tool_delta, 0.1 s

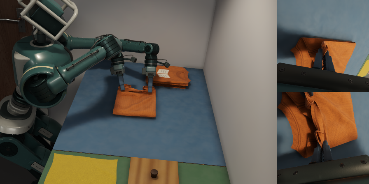R -15 857 1457, 24 86 -44, -6 -44 -89, 5. L 125 857 1456, 3 90 -44, -6 -44 -89, 5. Base. Camera 1708, 4 51 86, 100 -8 0

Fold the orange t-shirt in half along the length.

R500497501501499500498 L500498501500500500498 B500500500
